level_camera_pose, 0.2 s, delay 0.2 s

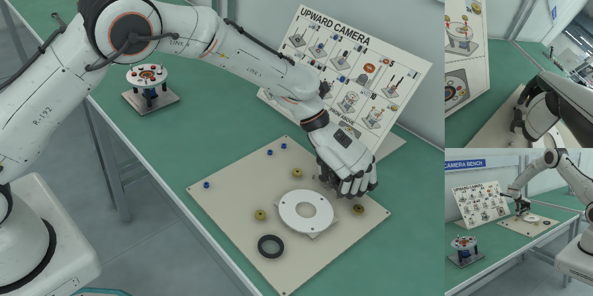R 290 713 622, 7 100 -6, 78 -9 -62, 4, tips 24 48 154, 26 84 157, 9 61 106, -14 57 93, -30 56 84. Camera 720, 0 68 73, 100 0 0
R573678406507600494578491438004t500500500i500500500m500500500r500500500l500500500

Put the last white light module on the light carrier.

R573678406507600494578491438000t500505500i501492500
